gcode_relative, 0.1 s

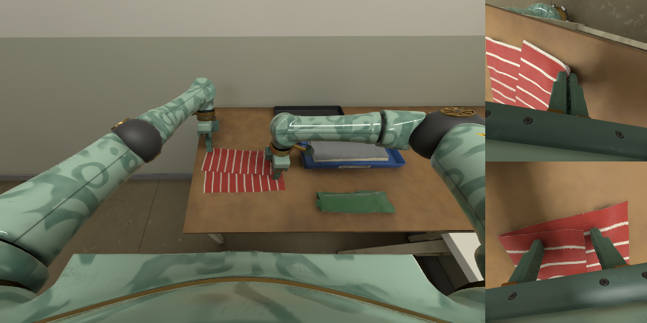R 441 -120 16, 0 -2 -100, -100 -1 0, 65. L 530 133 21, -44 0 -90, 90 1 -44, 2. Base. Head 0 58. Camera 140 0 546, 53 0 -85, 0 -100 0

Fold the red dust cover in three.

T1 G91 G1 X0.0 Y0.0 Z-2.0
T2 G91 G1 X0.0 Y0.0 Z0.0 A0.0 B0.0 C0.0 S2.7
